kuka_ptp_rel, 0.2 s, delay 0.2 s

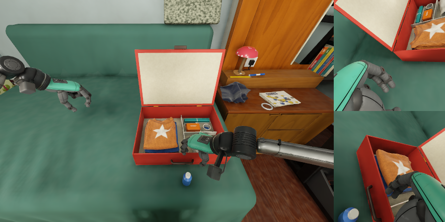R joints 84 63 -93 127 51 -44 28, 450 -101 158, 2 0 -100, 68 73 1, 58, tips 15 10 125, 24 83 125, 6 83 125, -10 41 66, -21 39 60. L joints 62 54 -27 77 84 -78 -40, 619 360 269, 1 0 -100, -69 73 -1, 34, tips 15 -23 125, 24 -71 125, 7 -72 126, -10 -40 66, -22 -39 59. Torso joints 141. Base. Head 0 27. Camera 207 0 622, 73 0 -68, 0 -100 0

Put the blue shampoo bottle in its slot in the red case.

R: PTP_REL {A1 -0.23, A2 -0.65, A3 -2.52, A4 0.10, A5 -3.15, A6 1.14, A7 1.59}
R: GRIP(58.2)
L: GRIP(33.7)
